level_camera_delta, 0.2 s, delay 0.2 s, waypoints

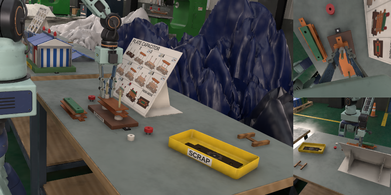R -127 371 1261, 0 100 0, 87 0 50, 23. Base. Camera 457, 3 29 96, 100 -9 0

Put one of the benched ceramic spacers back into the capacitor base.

R500500500500500500519 B500500500
